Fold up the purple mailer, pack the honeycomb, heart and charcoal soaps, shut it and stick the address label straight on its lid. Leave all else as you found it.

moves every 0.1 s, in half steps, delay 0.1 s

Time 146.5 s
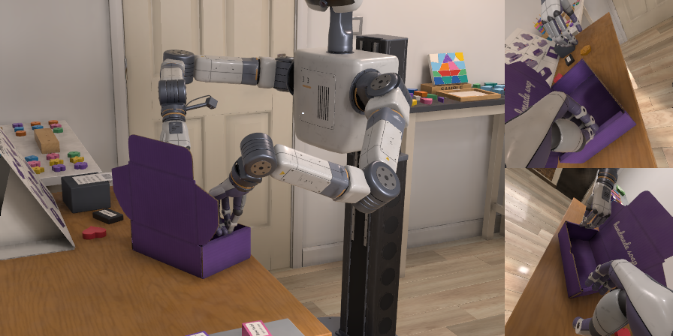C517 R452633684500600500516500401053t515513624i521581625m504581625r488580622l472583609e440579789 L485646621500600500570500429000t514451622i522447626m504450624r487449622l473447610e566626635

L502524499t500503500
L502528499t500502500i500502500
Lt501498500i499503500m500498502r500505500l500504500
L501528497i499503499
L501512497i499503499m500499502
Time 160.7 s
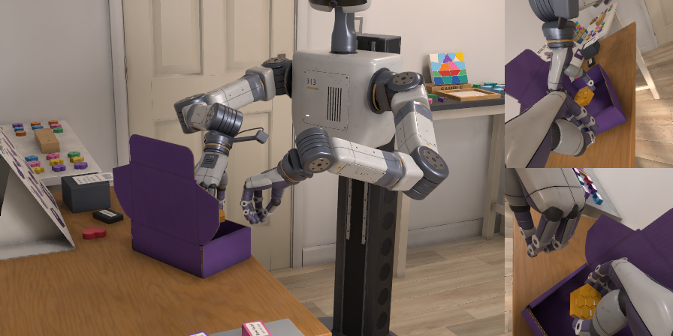C517 R476640628500600500467500406052t515512624i521580625m504579625r487576622l472575609e458603730 L502636614485598509583517446000t515455622i522447626m504450625r487449622l473447610e593617635

R497500502499500498500
Li500502499
hold
R500514500
R498536501
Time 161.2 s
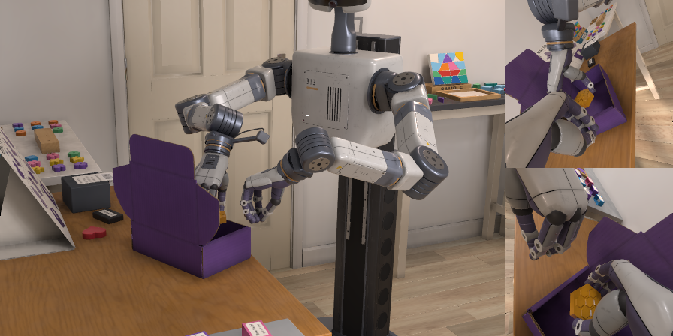C517 R476640628500600500467500406052t515512624i521580625m504579625r487576622l472575609e458603730 L502636614485598509583517446000t515456622i522447626m504450625r487449622l473447610e593617634

R497556499
R499564498 L500500500
R501566497
R499566498
R499558498500502500500
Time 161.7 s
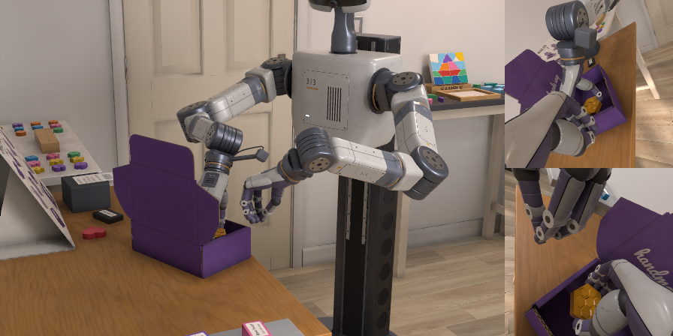C517 R476652628500600500467500406052t515512624i521580625m504579625r487576622l472575609e459610731 L502636615485598509583517446000t515456622i522447626m504450625r487449622l473447610e593617634

R500540500
R500528500e503506501
R498524501
R498520501t500508500i499495500m500498500r501499500
Rt500499500i500499500m500499500r500499500
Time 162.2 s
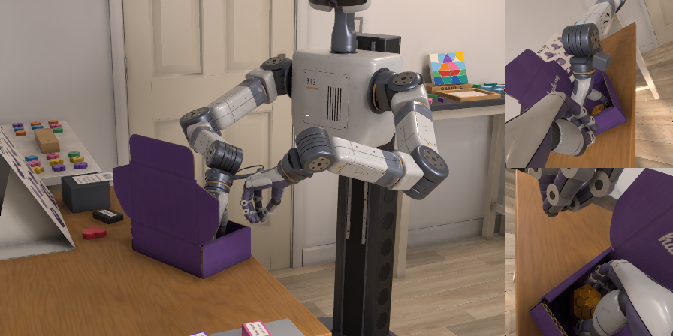C517 R476663627500600500466500406052t515512624i521580625m504579625r487576622l472575609e461614731 L502636615485598509583517446000t515456622i522447626m504450625r487449622l473447610e593617634

Rt500498500i500502500m500502500r500502500l500502500
Rt500497500i500504500m500504500r500505500l500505500
Rt500494500i500508500m500508500r500513500l500513500
R500500500t500496500i500506500r500510500l500513500
hold
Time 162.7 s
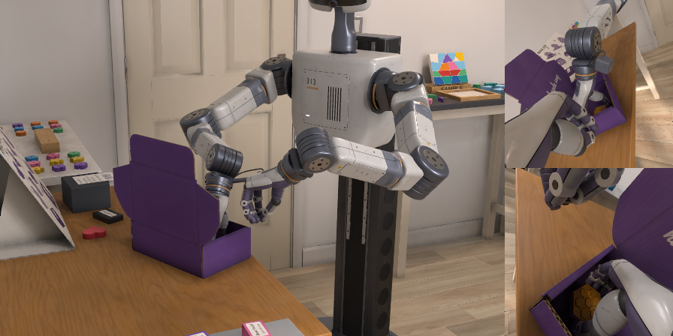C517 R475664628500600500466500406062t515507624i521585626m504584625r487582622l472582610e461615731 L502636615485598509583517446000t515456622i522447626m504450625r487449622l473447610e593617634

hold
hold
Rt500501500
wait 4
R500476500t501497500i500503500m500503500r500503500l500504498
R500436500500498500500
R495400503t500497500m500503500
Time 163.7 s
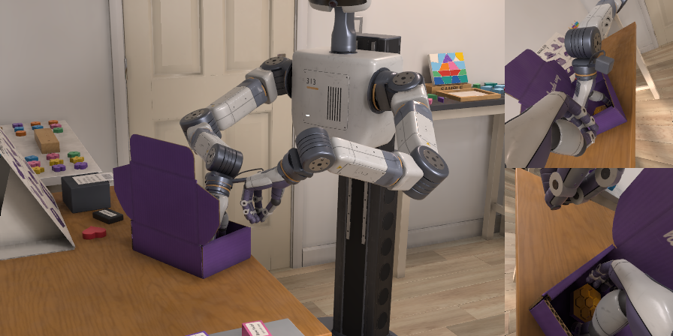C517 R476663628500600500466500406068t515505624i521589626m504588625r487589622l473589609e461614731 L502636615485598509583517446000t515456622i522447626m504450625r487450622l473447610e593617635

R488388512500498500500
R474400526500498500500e465450519
R453418545500496500500
R434444564
R424466575
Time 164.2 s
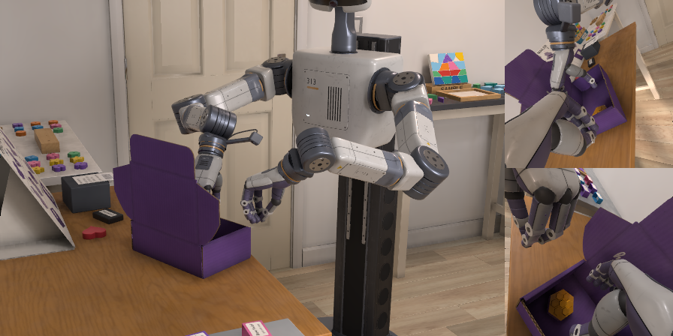C517 R471640632500600499468499405073t515503624i521591626m504591625r487591622l473589609e454604735 L502636614485598510583518446000t515456622i522447626m504450625r487449622l473447610e593617635

R419482578502498499500
R419492578
R419498578500496500500e455496587
R418502581e460498588
R417504579
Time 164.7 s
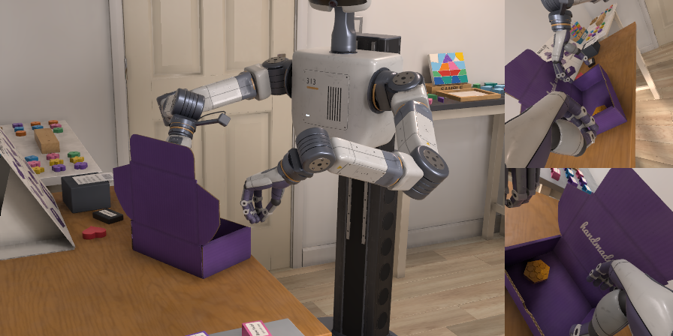C517 R451635651500600500470500405073t515503624i521591626m504591625r487591622l473589609e441603754 L502636614485598510583518446000t515456622i522447626m504450625r487450622l473447610e593617635

R416504577502498499500
R414508574
R409506570500498500500
R405510563500498500500
R400508552500498500500
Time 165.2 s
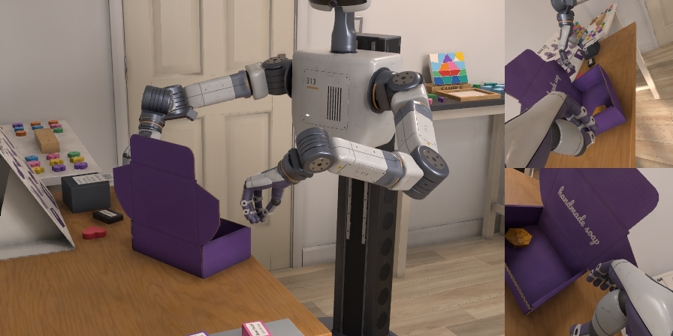C517 R431636669500600500472500404073t515503624i521591626m504591625r487591622l473589609e435604774 L502636615485598509583517446000t515456622i522447626m504450625r487449622l473447610e593617635

R397510528500496500500
R396512498e500490477
R400514463
R409514436501498502500
R435510439 Lt499500500
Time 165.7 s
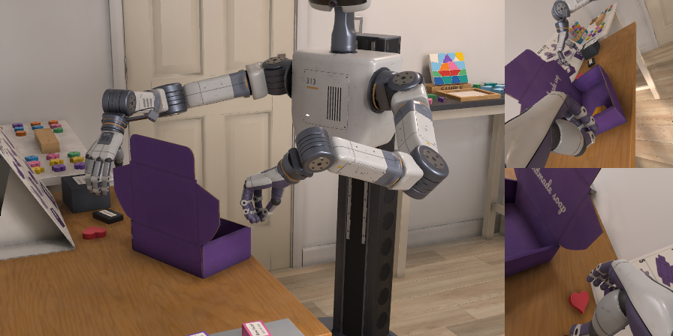C517 R406639674501600500474500403073t515503624i521591626m504591625r487591622l473589609e434603774 L502636615485598509583517446000t515456622i522447626m504450625r487449622l473447610e593617635

R466506464
hold
hold
R501498502
R502506499t500501500r500497500l499501500
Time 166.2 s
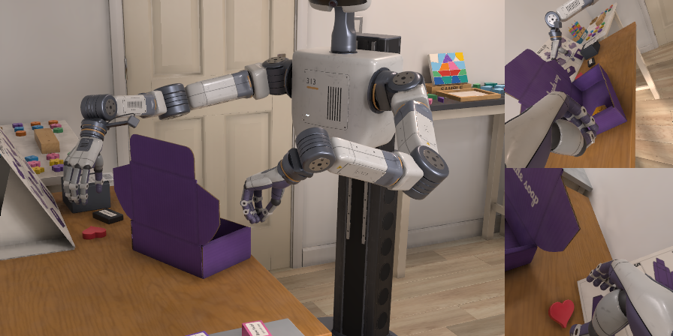C517 R397640666500600500475500403073t515503624i521591626m504591625r487591622l473589609e437601762 L502636615485598509583517446000t514456622i522447626m504450625r487450622l473447610e593617635

R500538500t500506500i500498500m500498500
R497574502500502500500t500503500i500497500m500497500r500498500
R496598505500504500500t500506500
R496596505t500499500
R499572503500502500500t500499500
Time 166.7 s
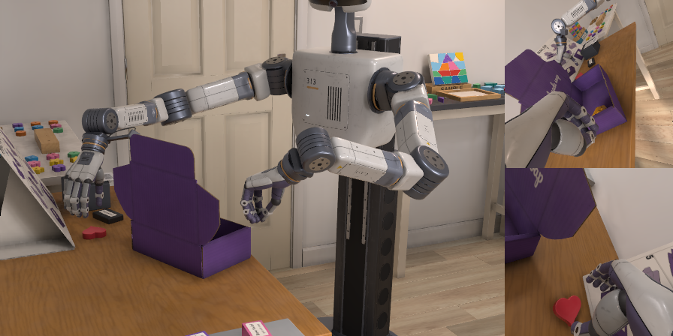C517 R397652666500600500474500403066t515507624i521588626m504589625r487588622l472590609e438607762 L502636615485598509583517446000t514456622i522447626m504450625r487449622l473447610e593617635

R500546500
R502530499
R500526500e502504499
R498518501
R498508501
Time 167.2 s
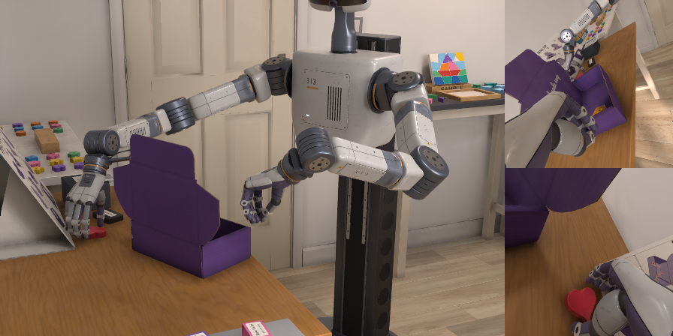C517 R397664666500600500473500404066t515506624i521588626m504588625r487588622l472590609e440612762 L502636615485598509583517446000t514456622i522447626m504450625r487449622l473447610e593617635

hold
Rt500506500i500495500m500494500r500494500l500496500
Rt500512500i500489500m500488500r500488500l500489500
Ri500489500m500488500r500489500l500489500
Rt500503500i500499500m501500500r500495500l499496500
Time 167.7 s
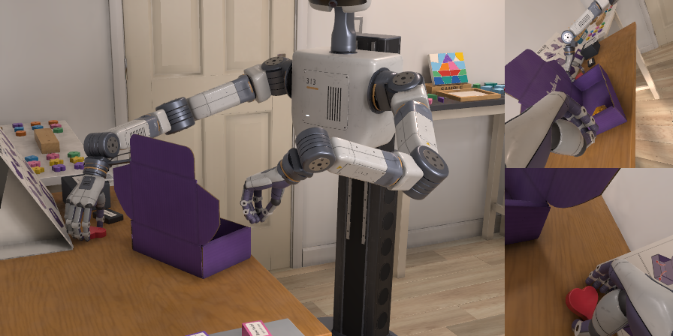C517 R396665667500600500473500404055t515512624i521582626m504582625r487582622l473584610e440612762 L502636615485598509583517446000t514456622i522447626m504450625r487449622l473447610e593617635

Rt500507499i500499499m500500499r500498500l500499500
Rt501513498i500497499m500498499
Ri500494499m500496499
Rt501512498i500492499m500493499r500498500l500497500
Ri499491499
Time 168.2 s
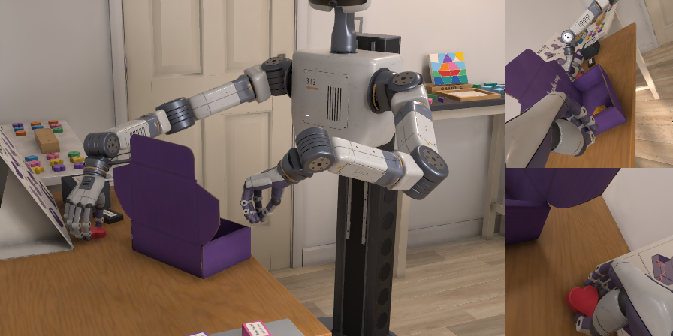C517 R396665667500600500473500404047t515518624i521579625m504581625r487576622l473578609e440612762 L502636615485598509583517446000t514456622i522447626m504450625r487449622l473447610e593617634

Rt500512498r500498500
hold
Rt500513498
R498476501500502500500
R498436501500506500500
R498398504500510500500
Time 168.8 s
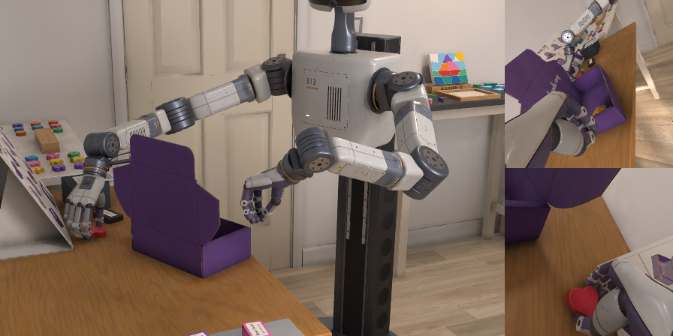C517 R396664667500600500473500404047t515517624i521578625m503580625r487574622l473576609e440611762 L502636615485598509583517446000t514456622i522447626m504450625r487449622l473447610e593617635

R501384506500510500500
R513392518500510500500
R532408532500510500500
R554436549500512500500e478478572
R573468558500512500500e483492583
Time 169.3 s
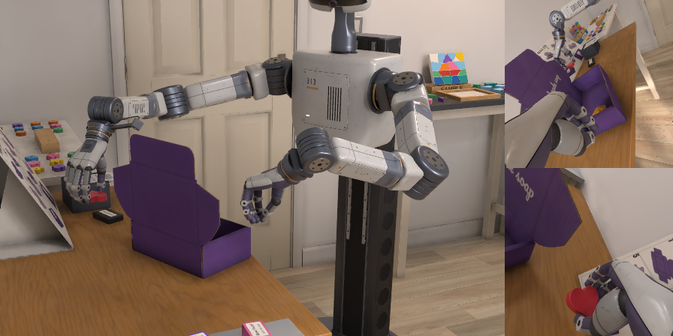C517 R399640670500600500465500406047t515517624i521578625m503580625r487574622l473576609e436603769 L502636614485598510583518446000t514456622i522447626m504450625r487449622l473447610e593617635

R593498544502510499500e491502569
R603512512501510497500
R606512475501510497500
R601512450502510499500
R594508435502510499500
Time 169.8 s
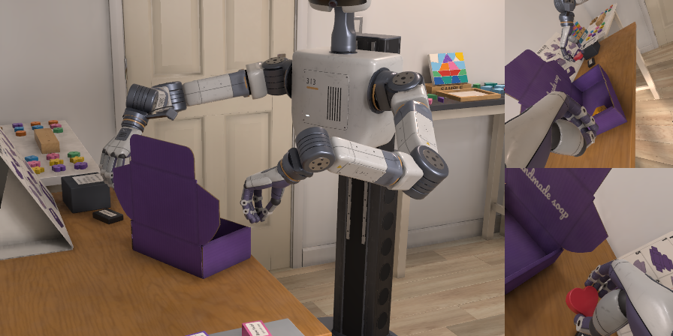C517 R420637676500600500456500410047t515517624i521578625m503580625r487574622l473576609e433603780 L502636615485598509583517446000t514456622i522447626m504450625r487449622l473447610e593617634

R589506427500510500500
R585506424500510500500e522500414
R584508423500510500500
R583506421500510500500
R582506419500510500500
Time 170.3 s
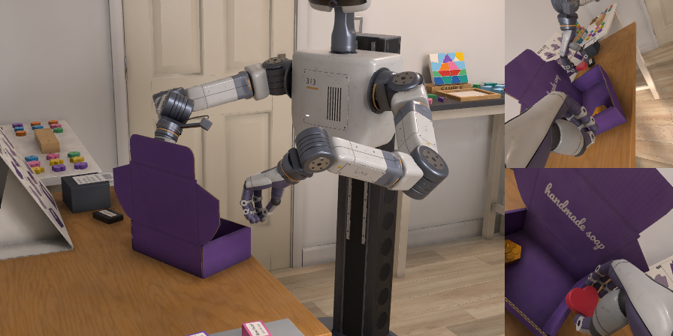C517 R442639659500600500448500414047t515517624i521578625m503580625r487574622l473576609e438604761 L502636615485598509583517446000t514456622i522447626m504450625r487449622l473447610e593617635

R582504419500512500500
R580504420500512500500
R565504437498508501500e544492431
R537502465e525494464
Rt499513498i500493499m501494499
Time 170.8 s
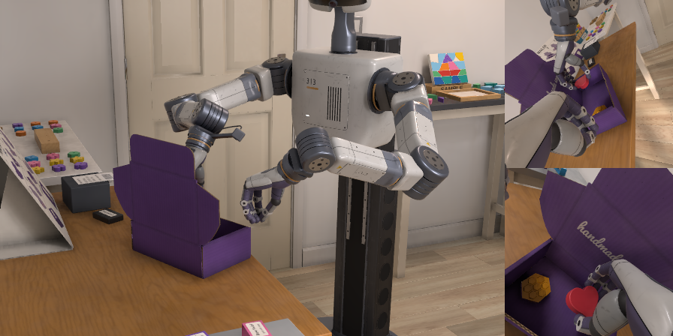C517 R461640641500600500441500419047t515517624i521578625m503580625r487574622l473576609e450604739 L502636614485598509583517446000t514456622i522447626m504450625r487449622l473447610e593617635

hold
hold
R499526498
R501550497
R499568498
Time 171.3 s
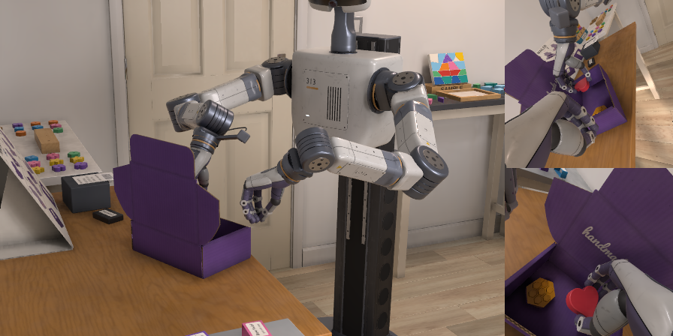C517 R462641639500600500441499420047t514517624i521578625m504580625r487574622l473576609e451605738 L502636615485598509583517446000t514456622i522447626m504450625r487449622l473447610e593617635

R499564498
R499564498
R502562499
R500550500e506518501
R500534500t502513498
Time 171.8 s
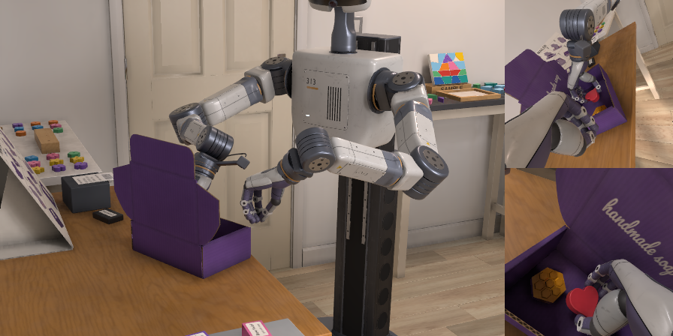C517 R462657639500600500441500419047t514517624i521578625m504580625r487574622l473576609e453613739 L502636615485598509583517446000t514456622i522447626m504450625r487449622l473447610e593617635

R500526500
R501524502t501510499i500495500m500495499
R500516500t500503500i500498500m500498500
Rt499499500i500501500m500501500r500501500l500501500
Rt499497500i500503500m500503500r500504500l500504500
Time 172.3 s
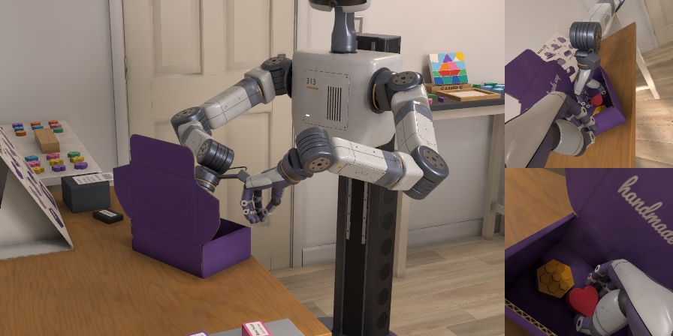C517 R462664639500600500441500419047t515516624i522578625m504580625r487574622l473576609e454615740 L502636615485598509583517446000t514456622i522447626m504450625r487449622l473447610e593617635

Rt499496500i500505500m500505500r500506500l500506500
Rt500492500i500507500m500507500r500511500l500508500
Rt501494500i500505500m500503500l500506500
hold
Ri499500500l500502500
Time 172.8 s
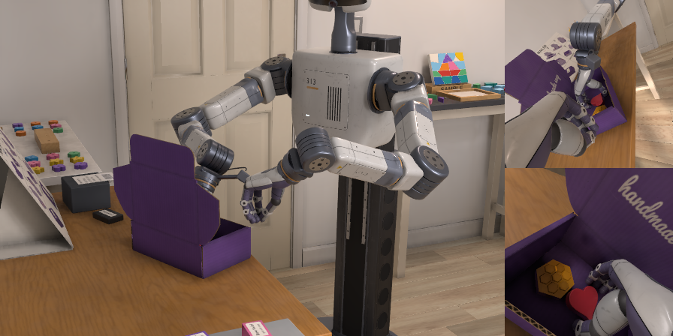C517 R462664639500600500441500419062t514509624i522586625m504587625r487585622l473585609e454615740 L502636615485598509583517446000t514456622i522447626m504450625r487449622l473447610e593617635

Rl500503500
hold
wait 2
Rl499500500
R500494500t500498500i500503500m500502500r500503500l500502499
R500454500
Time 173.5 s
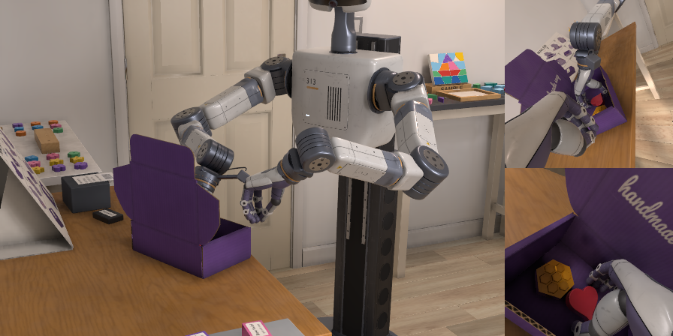C517 R462664639500600500441500419063t515508624i521586625m504586625r487586622l473589609e454615740 L502636615485598509583517446000t514456622i522447626m504450625r487449622l473447610e593617635

R498410501500502500500
R493382507l500500501e480442498
R485386518502502499500e475440506
R463406539502502499500l499500500
R441432560l500501500
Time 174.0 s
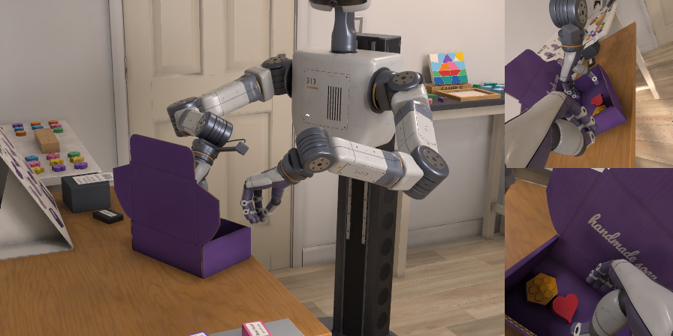C517 R461645640500600500440500420067t515506624i521588625m504588625r487589622l473590609e450606740 L502636615485598509583517446000t514456622i522447626m504450625r487450622l473447610e593617635

R423460578500502500500
R417482584
R417500586500502500500e458500592
R416506585e463498593
R416510585502502499500
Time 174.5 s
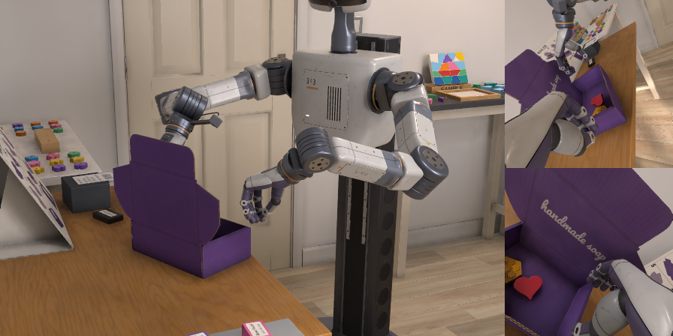C517 R443635658500600500439500421067t515506624i521588625m504588625r487589622l473591609e439603757 L502636615485598509583517446000t514456622i522447626m504450625r487449622l473447610e593617634

R414510586
R413510584500502500500
R409510582
R412512578500502500500
R407512578e494490574
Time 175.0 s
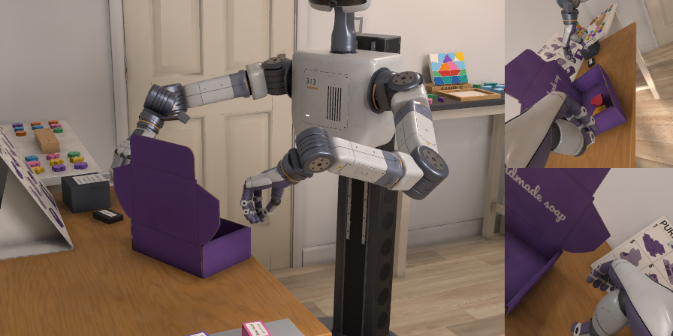C517 R422637678500600500438500422067t515506624i521588625m504588625r487589622l473591609e434604780 L502636615485598509583517446000t514456622i522447626m504450625r487449622l473447610e593617635

R406514576500502500500
R409512570500502500500
R443508544
R475502517
hold
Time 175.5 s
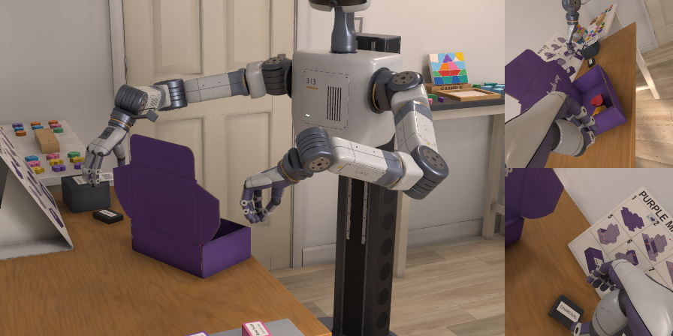C517 R401640695500600500436500423067t515506624i521588625m504588625r487589622l473591609e433602795 L502636615485598509583517446000t514456622i522447626m504450625r487449622l473447610e593617635

R502500499
hold
R500520500t500501500i500499500r500499500l500499500
R498558501500502500500
R498590501
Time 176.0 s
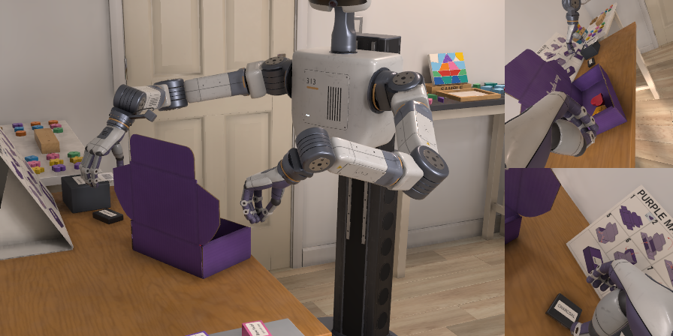C517 R401641695500600500436500423067t515506624i521588625m504588625r487589622l473590609e433603795 L502636615485598509583517446000t514456622i522447626m504450625r487449622l473447610e593617635

R498600501500504500500
R498586501 Li499503499
R501560502e504516500
R500536500
R502526499
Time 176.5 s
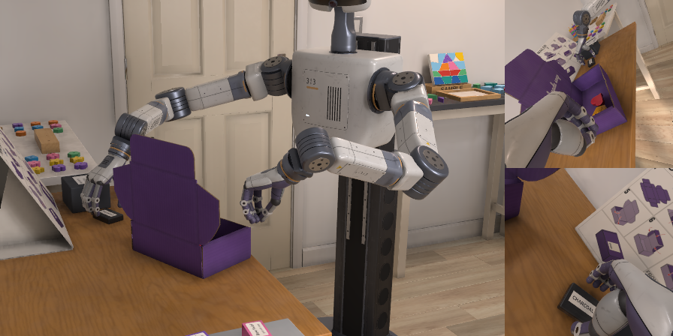C517 R401661696500600500435500424066t515506624i521588625m504588625r487588622l473590609e435610796 L502636615485598509583517446000t514456622i522447626m504450625r487449622l473447610e593617635

R500522500 Lt500501500
R500512500
hold
hold
R500500500t500513500i500487500m500488500r500488500l500486501
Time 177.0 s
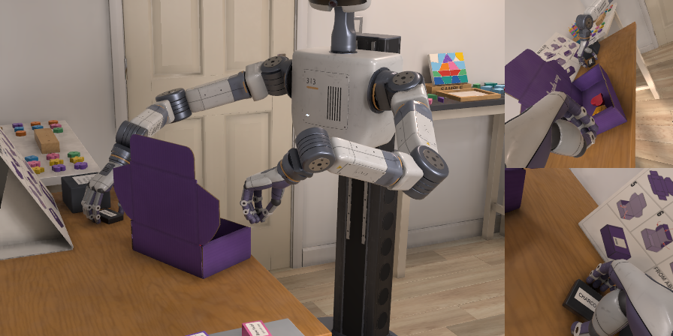C517 R401665696500600500435500424066t515506624i521588625m504588625r487588622l473590609e435611795 L502636615485598509583517446000t514456622i522448626m504450625r487449622l473447610e593617635

hold
Rt500512500i500488500m500488500r500488500l500489500
Rt500501500i501500500m500501500r500496500l499499499
Rt501507499i500498499m500502499
Rt501514498i500495499m500501499
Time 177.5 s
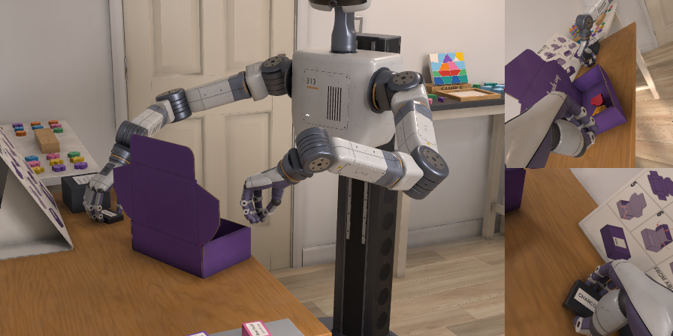C517 R401665696500600500435500424048t515515625i521578625m504578625r487575622l473576609e435611795 L502636615485598509583517446000t514457622i522448626m504450625r487449622l473447610e593617635

Rm500498499 Li500502500
Rt500514498i500490499m501495500r501497499l500497500
Li500502499
Rm500496500
Rr500498500
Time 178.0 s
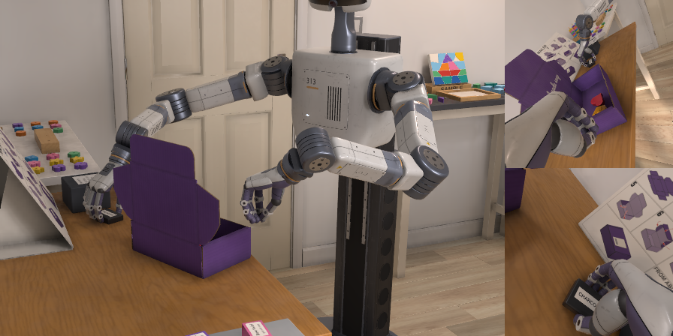C517 R401665696500600500435500424045t516517624i521577625m504577625r488576622l472575609e435611795 L502636615485598509583517446000t514457622i522448626m504450625r487449622l473447610e593617635

R500492500
R502454499
R503412498
R506384494
R514382489
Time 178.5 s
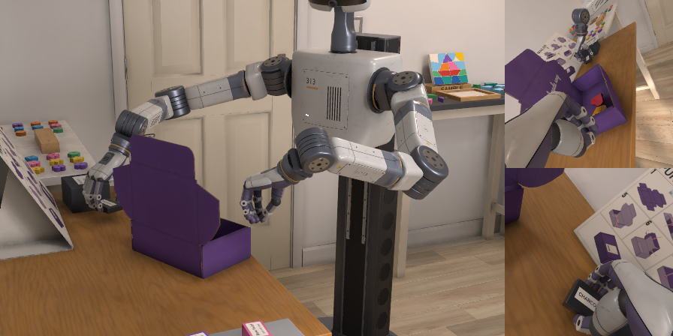C517 R401655695500600500435500424045t515517624i521577625m504577625r488576622l472574609e435608796 L502636615485598509583517446000t514457622i522448626m504450625r487449622l473447610e593617635

R534398472500498500500e490462476 Lt500499500
R557422456
R577460438
R588488429
R591508423
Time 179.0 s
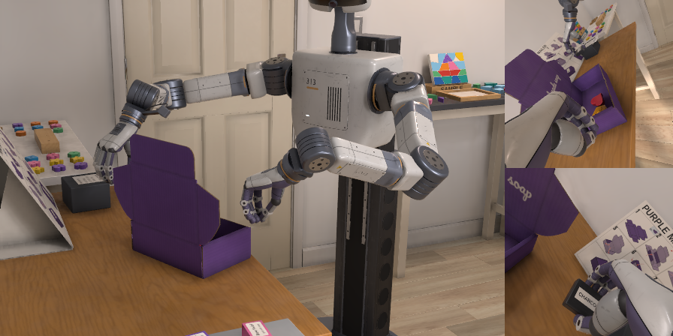C517 R413636686500600500435500424045t515517624i521577625m504577625r488576622l472574609e433601789 L502636615485598509583517446000t514456622i522447626m504450625r487449622l473447610e593617634

R588510422
R588512418500498500500e515506413
R586510414e520504410
R583510414e525502407
R583510414
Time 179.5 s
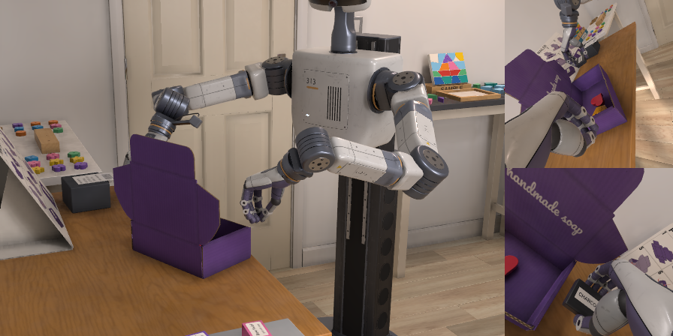C517 R435638666500600500436500423045t515517624i521577625m504577625r488576622l472574609e436604769 L502636615485598509583517446000t514456622i522447626m504450625r487449622l473447610e593617635

R581510415
R577508420
R550506448 Li499503499
R521502477
hold
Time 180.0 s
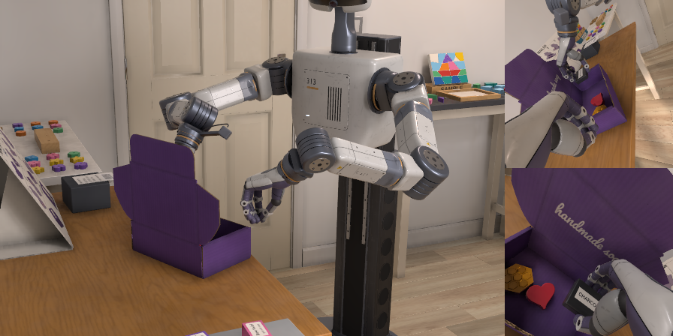C517 R452640649500600500436500423045t515517624i521577625m504577625r488576622l472574609e444605748 L502636614485598510583517446000t514456622i522447626m504450625r487449622l473447610e593617635

hold
hold
hold
R500524500
R498550501
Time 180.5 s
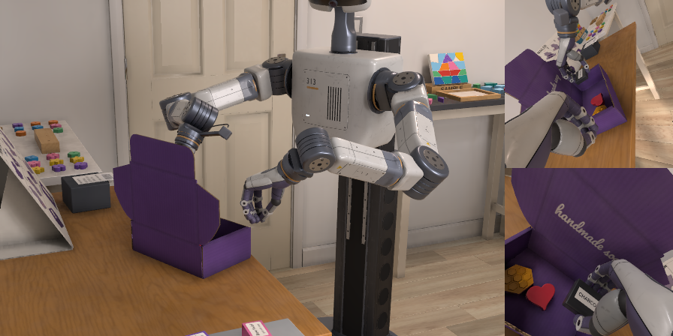C517 R451640649500600500436500423045t515517624i521577625m504577625r488576622l472574609e445605748 L502636614485598509583517446000t514456622i521447626m504450625r487449622l473447610e593617635

R497568502e504528507
R496564498500498500500e504524507
R496564498e505524504
R499562498
R500550500 Li500502500
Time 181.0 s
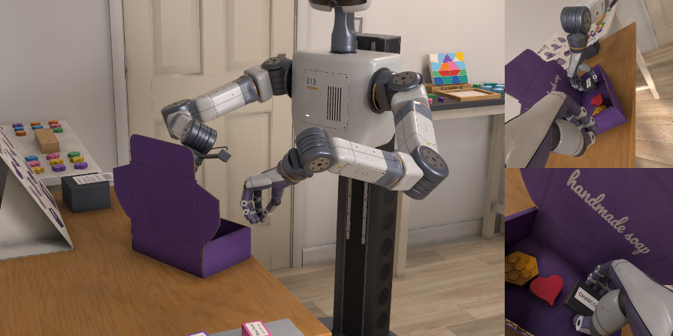C517 R451656649500600500437500422045t515517624i521577625m504577625r488576622l472574609e446611749 L502636615485598509583517446000t514456622i521447626m504450625r487449622l473447610e593617635

R500534500
R500526500 Li500503499
R500522500t499511498i499493499
R500516500t500504500i500498500m500499500r500499500
Rt500499500i500501500m500501500r500501500l500501500 Lt500500499
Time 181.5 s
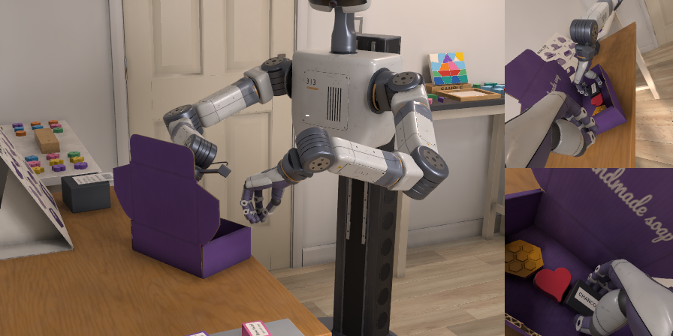C517 R451664649500600500437500422046t515516624i521577625m504577625r488576622l472574609e447616750 L502636615485598509583517446000t514456622i522448626m504450625r487449622l473447610e593617634

Rt500497500i500503500m500503500r500504500l500504500
Rt500496500i500505500m500506500r500506500l500506500
Rt500494500i500506500r500507500l501508500
Rt500496500i500503500r500504500
Rt500499500
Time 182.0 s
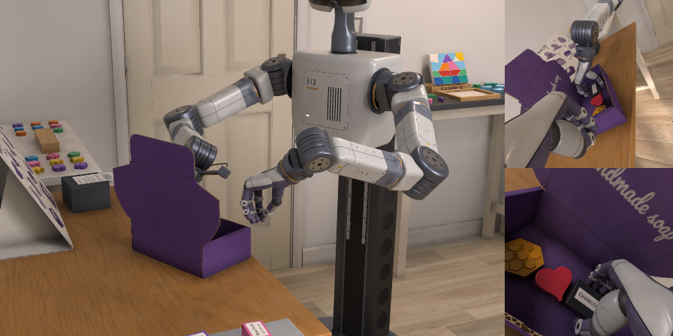C517 R451664649500600500437500423058t515510625i521584625m504583625r487583622l473582609e447616750 L502636615485598509583517446000t515457622i522448626m504450625r487449622l473447610e593617634

Rl499503500
Lt500499500
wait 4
R500494500t500506500i500494500m500494500r500494500l500493500
R500458500t500512500i500488500m500488500r500488500l500487500
R500418500498498501500t500511500i500488500m500488500r500488500l500487500
R503392501t500500499i500499500m501500500r500495500l500496500e483446496
